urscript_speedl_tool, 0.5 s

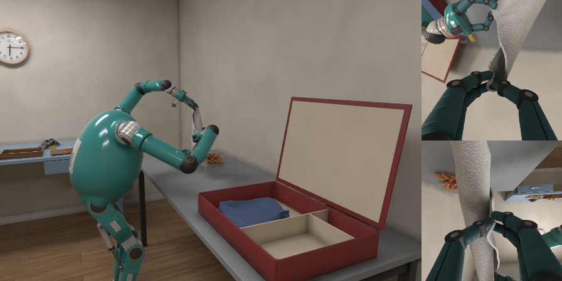R -81 351 1907, -39 36 85, -91 0 -42, 0, tips 0 -6 143, 12 7 145, -12 7 145. L -97 158 1973, 80 58 -17, -2 30 95, 0, tips 0 6 143, 12 -6 144, -12 -7 144. Base. Camera 608, 0 18 98, 100 0 0

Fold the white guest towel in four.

speedl(in_tool([-0.001, 0.006, -0.006, 0.00, 0.02, 0.00]), a=5) # right
rq_move(255) # right
set_thumb([0.000, 0.000, 0.000]) # right
set_index([0.000, -0.002, -0.001]) # right
set_middle([0.000, 0.000, 0.000]) # right
speedl(in_tool([0.013, 0.007, -0.001, 0.36, -0.02, -0.22]), a=5) # left
rq_move(255) # left
set_thumb([0.000, 0.000, 0.000]) # left
set_index([0.000, 0.000, 0.000]) # left
set_middle([0.000, 0.000, 0.000]) # left
set_base([0.000, 0.000, 0.000])
